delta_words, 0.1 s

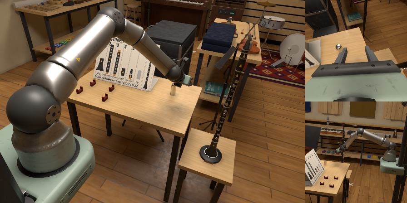R 216 568 1001, 44 60 67, 84 0 -55, 57. Base. Camera 1467, 4 58 81, 100 -6 0

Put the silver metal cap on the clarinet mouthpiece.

R left 45 down 27 away 22 tipaway 1 ccw 7 B500500500
